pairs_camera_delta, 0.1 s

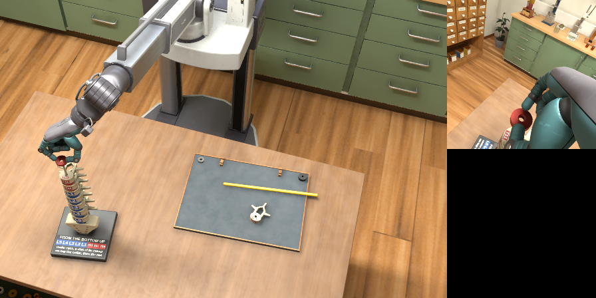R -419 33 1494, -7 84 54, -99 -10 3, 6, tips 17 28 104, 18 65 105, 7 33 77, -8 29 69, -17 31 62. Base. Camera 1615, 3 -60 -80

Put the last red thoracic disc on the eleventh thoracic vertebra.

position x=+1 y=+3 z=+5 rotation rx=-2.5 ry=-2.2 rz=+1.6 grip=-4 thumb thumb_x=-1 thumb_y=+1 thumb_z=-1 index index_x=+1 index_y=-5 index_z=-2 middle middle_x=+0 middle_y=+0 middle_z=+0 ring ring_x=+0 ring_y=+0 ring_z=-1 little little_x=+1 little_y=+1 little_z=+1 | base forward=+0 left=+0 turn_left=+0.0
